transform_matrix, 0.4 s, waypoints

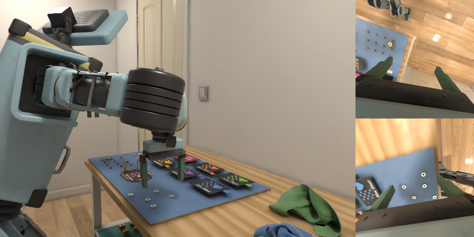R 324 -307 92, 0 0 -100, -100 1 0, 110. L 296 430 222, 0 -10 -100, -9 99 -10, 110. Base. Camera -22 -947 358, 52 85 -11, 85 -53 1
right matrix: -0.011 -1.000 0.002 0.324 -1.000 0.011 0.001 -0.307 -0.001 -0.002 -1.000 0.092; gripper: 0.110
left matrix: -0.996 -0.090 0.001 0.296 -0.090 0.991 -0.097 0.430 0.008 -0.097 -0.995 0.222; gripper: 0.110
base: 0.000 0.000 0.000

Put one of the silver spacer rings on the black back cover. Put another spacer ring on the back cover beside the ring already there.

right matrix: -0.011 -1.000 0.003 0.324 -1.000 0.011 0.001 -0.307 -0.001 -0.003 -1.000 0.092
left matrix: -0.992 -0.123 0.013 0.298 -0.123 0.969 -0.215 0.437 0.014 -0.215 -0.977 0.188
